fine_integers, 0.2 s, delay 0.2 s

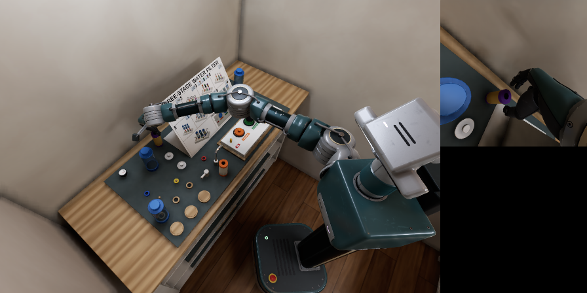R 708 -456 130, -15 -18 -97, 77 -64 0, 52, tips 15 13 124, 24 80 125, 7 80 125, -10 40 66, -21 39 60. Base. Camera 429 215 954, -2 -57 -82, -100 5 0
70771,-45573,13008,27379,12837,-3225,5192,1526,1328,12439,2403,7992,12539,651,8049,12526,-981,3988,6584,-2148,3864,5964,0,0,0

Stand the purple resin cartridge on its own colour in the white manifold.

70577,-45914,11203,27380,12838,-3246,5195,1530,1311,12439,2401,7978,12541,648,8058,12526,-985,3984,6576,-2128,3861,5970,-11,-12,1
